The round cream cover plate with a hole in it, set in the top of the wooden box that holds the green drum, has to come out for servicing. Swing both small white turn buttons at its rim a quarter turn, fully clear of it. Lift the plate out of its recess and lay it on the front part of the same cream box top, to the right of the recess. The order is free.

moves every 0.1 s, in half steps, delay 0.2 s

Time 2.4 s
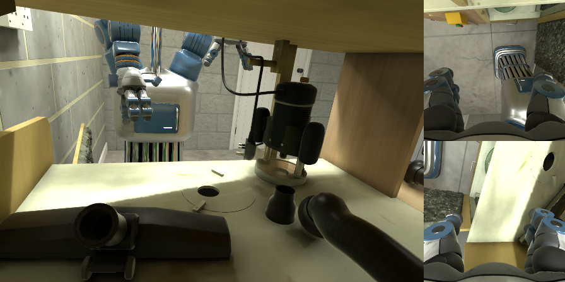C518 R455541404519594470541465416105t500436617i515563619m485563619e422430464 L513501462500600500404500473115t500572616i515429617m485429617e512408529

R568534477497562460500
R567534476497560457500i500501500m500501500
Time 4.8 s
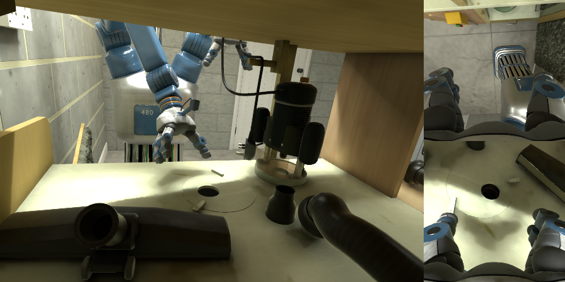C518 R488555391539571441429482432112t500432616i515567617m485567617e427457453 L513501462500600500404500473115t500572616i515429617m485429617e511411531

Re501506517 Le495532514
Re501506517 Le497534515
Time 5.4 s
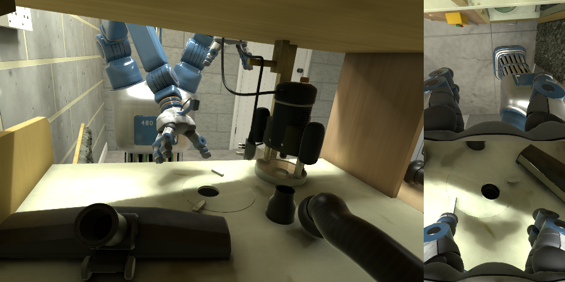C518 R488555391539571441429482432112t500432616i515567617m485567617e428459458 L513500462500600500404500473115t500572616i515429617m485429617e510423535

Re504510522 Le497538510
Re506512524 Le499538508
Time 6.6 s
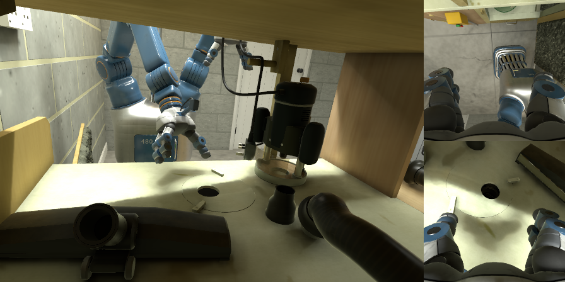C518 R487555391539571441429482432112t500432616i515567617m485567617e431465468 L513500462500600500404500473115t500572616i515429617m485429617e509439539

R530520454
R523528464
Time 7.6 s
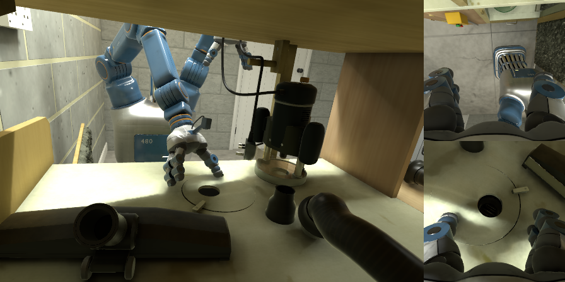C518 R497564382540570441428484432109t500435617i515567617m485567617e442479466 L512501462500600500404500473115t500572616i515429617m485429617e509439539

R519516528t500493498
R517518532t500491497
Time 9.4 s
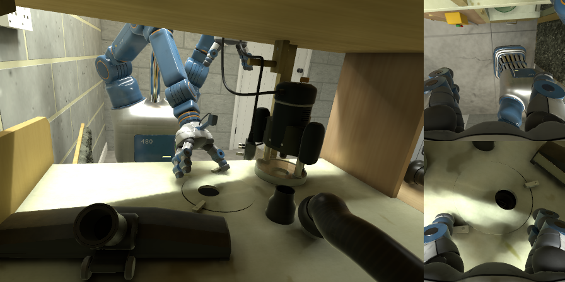C518 R499561389536570438424483437115t500426613i515567617m485567617e448475474 L513501462500600500404500473115t500572616i515429617m485429617e509439539

R481478403492516499500t500506503
R481492403492516499500
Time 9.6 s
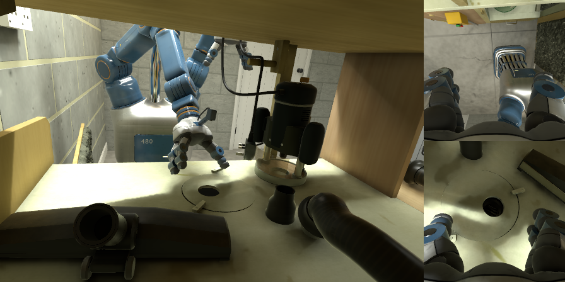C518 R497557380532569435421481442115t500426613i515567617m485567617e455482476 L513501462500600500404500473115t500572616i515429617m485429617e509439539

R478506403493516501500
R482522415494516499500
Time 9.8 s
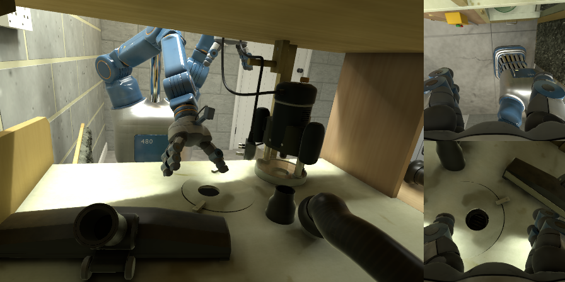C518 R495555369528567431417480447114t500430615i515567617m485567617e457491473 L513501462500600500404500473115t500572616i515429617m485429617e509439539

R485534431493516498500
R490534457494512499500
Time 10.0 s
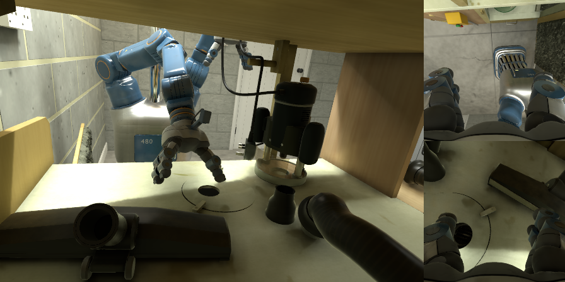C518 R493557359523565428415478453113t500431616i515567617m485567617e456503467 L513501462500600500404500473115t500572616i515429617m485429617e509439539

R495528481494508499500
R499514493
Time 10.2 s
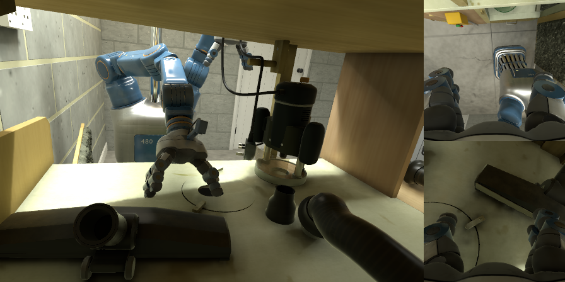C518 R491561352519564426412478458112t500432616i515567617m485567617e453513463 L513501462500600500404500473115t500572616i515429617m485429617e509439539

R498508497500502500500
hold
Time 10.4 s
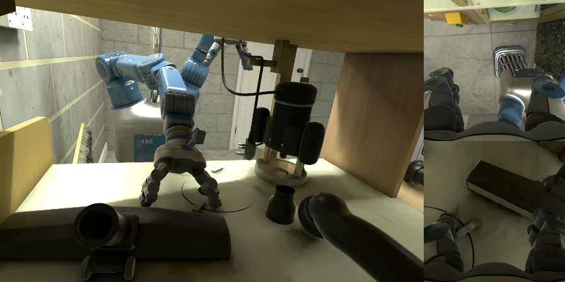C518 R491563351518562424411478461113t500431616i515567617m485567617e452515463 L513501462500600500404500473115t500572616i515429617m485429617e509439539

hold
R486508505
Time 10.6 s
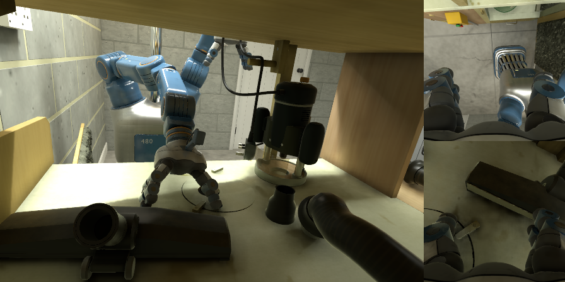C518 R491563351518563424411479461113t500431615i515567617m485567617e452515462 L512501462500600500404500473115t500572616i515429617m485429617e509439539

R476512511
R471514512t500502501
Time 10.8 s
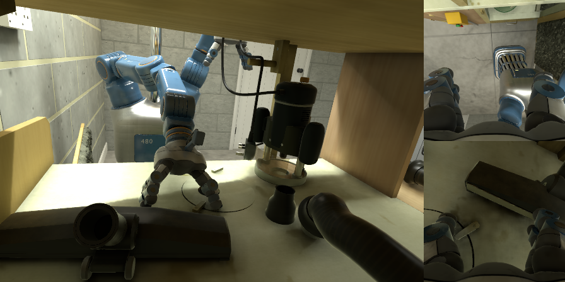C518 R491563351519563424411479461113t500431615i515567617m485567617e453514463 L513501462500600500404500473115t500572616i515429617m485429617e509439539

R471516515
R471518512
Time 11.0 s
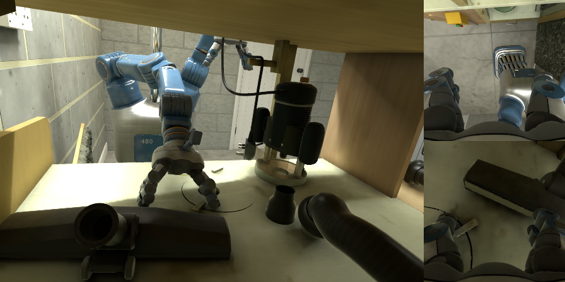C518 R489563352519562424410480461114t500430615i515567617m485567617e454510465 L513501462500600500404500473115t500572616i515429617m485429617e509439539

R470518513t500504502
R466520511t500505502
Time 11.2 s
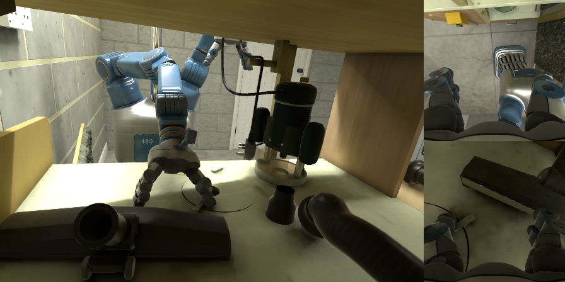C518 R487563353519562424410480462114t500430615i515567617m485567617e455507466 L513501462500600500404500473115t500572616i515429617m485429617e509439539

R465520507
R463518501t500507503
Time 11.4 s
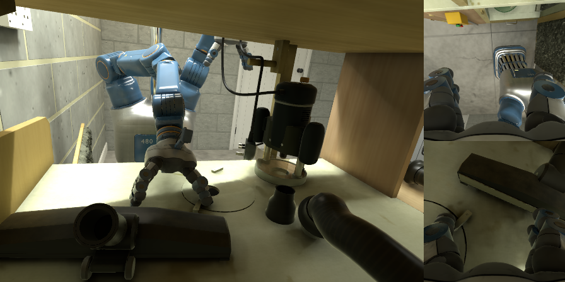C518 R485563354519562424409481462115t500429615i515567617m485567617e454504466 L513501462500600500404500473115t500572616i515429617m485429617e509439539

R463518498t500508503
R464518493t500510504
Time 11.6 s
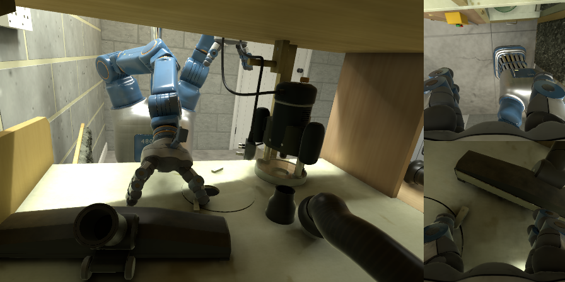C518 R483564355519562424409481462115t500428614i515567617m485567617e453501465 L513501462500600500404500473115t500572616i515429617m485429617e509439539

R466518489t500512505
R468518484t500513505
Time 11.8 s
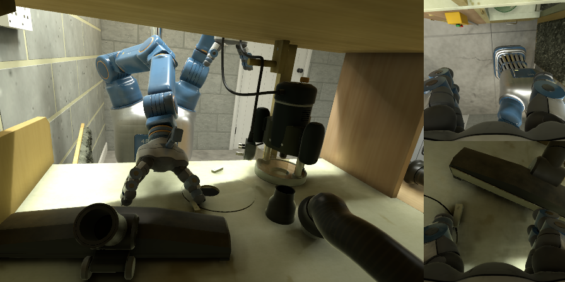C518 R481564354519562424410481462115t500426613i515567617m485567617e451500464 L513501462500600500404500473115t500572616i515429617m485429617e509439539

R470518480t500515506
R473518481t500517506
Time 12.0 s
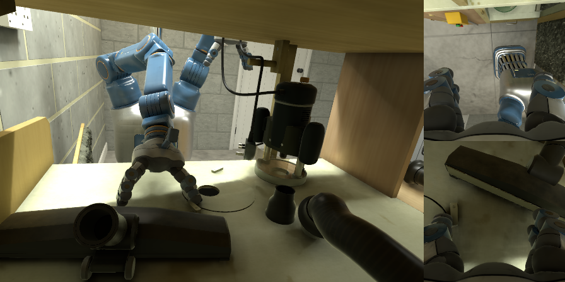C518 R479564353520562424410481461115t500425613i515567617m485567617e450500462 L513501462500600500404500473115t500572616i515429617m485429617e509439539

R477520483t500518506
R479518486t500519507 L500500497
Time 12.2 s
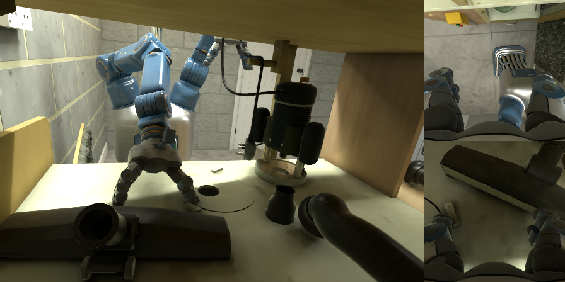C518 R478564352520563425410481460115t500425613i515567617m485567617e448500461 L513501462500600500404500473115t500572616i515429617m485429617e509439539

Rt500521507
Rt500522507
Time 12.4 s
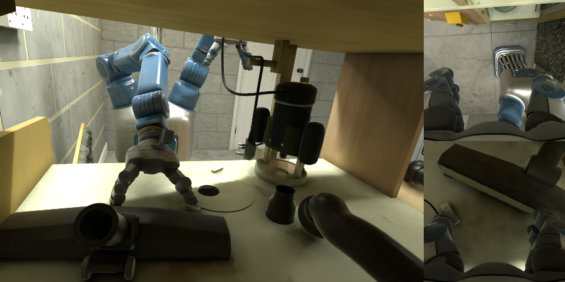C518 R478564351522563425411481458115t500426613i515567617m485567617e447501460 L513500462500600500404500473115t500572616i515429617m485429617e509439539

R479518489t500523507
Rt500524507
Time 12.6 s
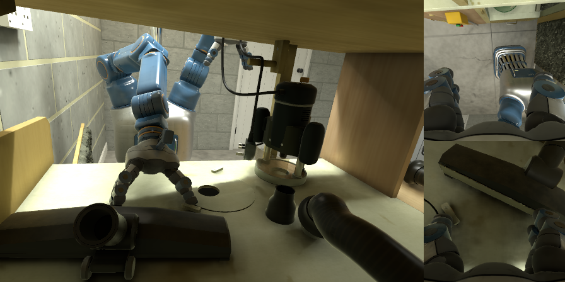C518 R478564351522563426411481458115t500426613i515567617m485567617e447500460 L513500462500600500404500473115t500572616i515429617m485429617e509439539

R479516489t500515506i500497500m500497500
R488504497499510511500t500508504i500492500m500492500
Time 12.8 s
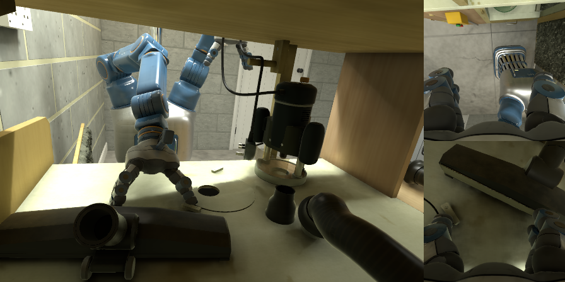C518 R478564351522563426411481457115t500427613i515567617m485567617e447501460 L513500462500600500404500473115t500572616i515429617m485429617e509439539

R502490509502510516500t500506503i500488500m500488500
R523472530506510521500t500505503i500489500m500489500
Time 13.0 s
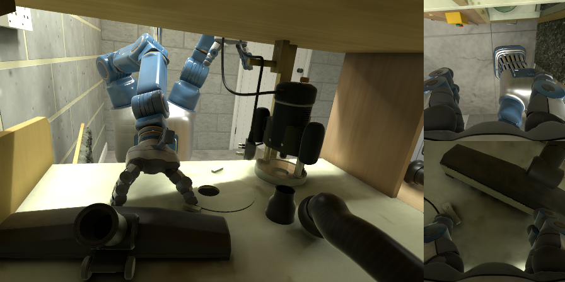C518 R478564351522564426411481458115t500427613i515565618m485565618e449501461 L513500462500600500404500473115t500572616i515429617m485429617e509439539

R542456554508508524500i500489500m500489500
R550458568510508523500t500504501i500499500m500499500
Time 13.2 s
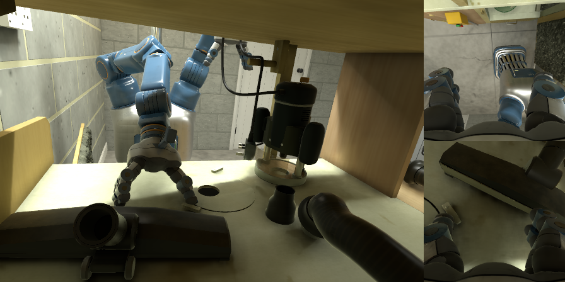C518 R479562353516566427412477459106t500430615i515558618m485558618e454503465 L513501462500600500404500473115t500572616i515429617m485429617e509439539

R547472567512508521500t500515503i500493501m500493501
R541490562512506521500t500504500i500496500m500496500
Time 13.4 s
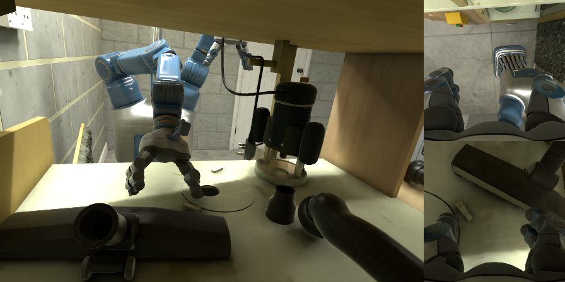C518 R485557359509570429413471460099t500431616i515553618m485553618e459503472 L513501462500600500404500473115t500572616i515429617m485429617e509439539

R533502556513504520500t500507499
R525508539509504515500t500507498i500497499m500497499
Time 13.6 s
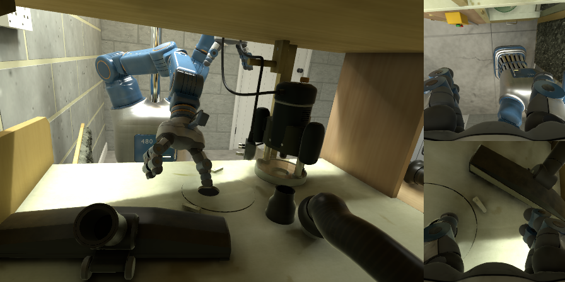C518 R490555366501574432415465461091t500438618i515551618m485551618e463504476 L513501462500600500404500473115t500572616i515429617m485429617e509439539

R514508522506504511500t500508499i500497500m500497500
R506506511t500510499i500498500m500498500
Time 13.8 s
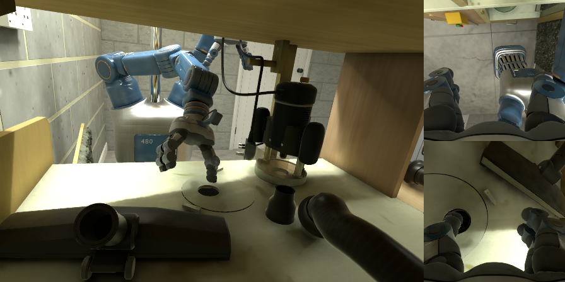C518 R493555372495576436417461461086t500440617i515549618m485549618e464506477 L513501462500600500404500473115t500572616i515429617m485429617e509439539

R502502503t500506501i500493500m500493500
Rt500518499i500484498m500484498
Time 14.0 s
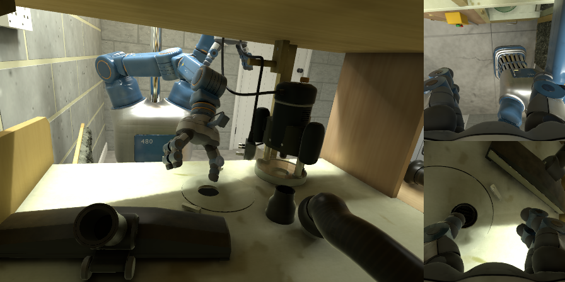C518 R495556374491577437418459461079t500445616i515547617m485547617e464507477 L513501462500600500404500473115t500572616i515429617m485429617e509439539

Rt500503500i500501500m500501500
Rt500507499i500498500m500498500
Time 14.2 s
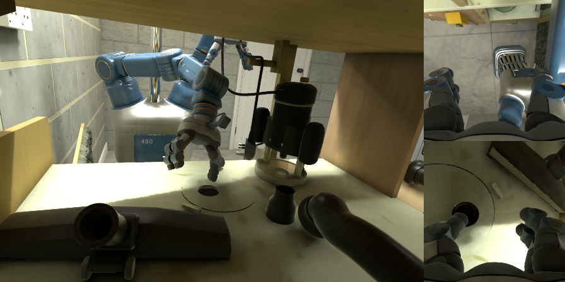C518 R495556374491577437418459461072t500450617i515545618m485545618e464508477 L513501462500600500404500473115t500572616i515429617m485429617e509439539

Rt500495499i500508500m500508500
R499502498i500505500m500505500
